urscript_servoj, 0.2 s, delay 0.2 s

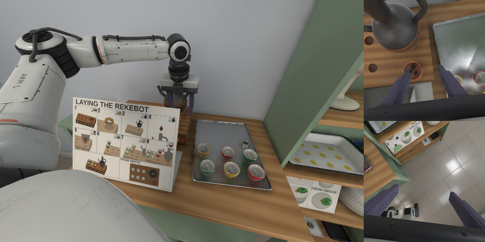R joints 144 68 -104 119 -68 106 -114, 365 -321 316, 25 -7 -97, -26 -97 0, 128. L joints 126 58 -120 97 95 -83 64, 514 376 185, 21 12 -97, 49 -87 0, 68. Torso joints 394. Base. Head 40 37. Camera 136 57 498, 61 52 -60, 65 -76 0
servoj([2.5150, 1.1843, -1.8121, 2.0753, -1.1939, 1.8523, -1.9896]) # right
rq_move(0) # right
servoj([2.1920, 1.0198, -2.0898, 1.6927, 1.6634, -1.4507, 1.1182]) # left
rq_move(119) # left
set_torso([0.394])
set_base([0.000, 0.000, 0.0000])
set_head([0.7020, 0.6392])

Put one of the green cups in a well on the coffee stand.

servoj([2.5145, 1.1851, -1.8124, 2.0756, -1.1941, 1.8517, -1.9900]) # right
servoj([2.1199, 0.7708, -2.0565, 1.6602, 1.6765, -1.3901, 1.3443]) # left
rq_move(111) # left
